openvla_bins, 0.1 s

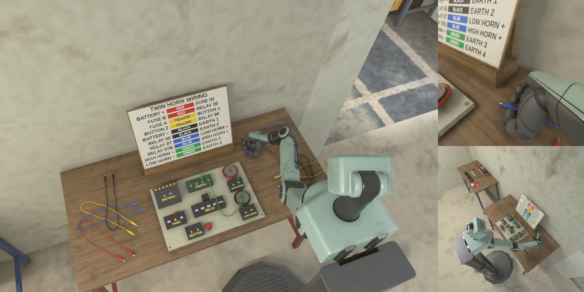R 151 31 1884, -40 72 57, -59 -68 43, 6, tips 23 38 128, 24 74 130, 8 53 89, -14 48 79. Base. Camera 1574, 3 -56 -83

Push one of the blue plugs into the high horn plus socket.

128 128 128 128 128 128 5 128 128 128 129 127 128 128 128 128 128 128 128 128 128 128
